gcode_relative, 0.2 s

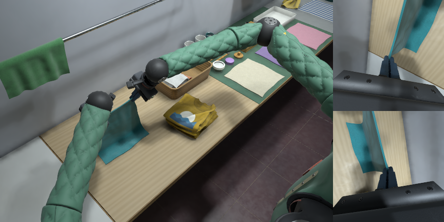R 853 82 208, 49 20 -85, 87 0 50, 3. L 852 299 207, 49 0 -87, -87 0 -49, 2. Base. Camera 144 620 1027, 48 -51 -71, -71 -70 2

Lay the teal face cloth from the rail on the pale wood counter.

T1 G91 G1 X15.6 Y-0.6 Z-14.0 A-0.4 B2.0 C0.0 S0.0
T2 G91 G1 X16.4 Y0.0 Z-14.4 A0.0 B2.4 C0.0 S0.0
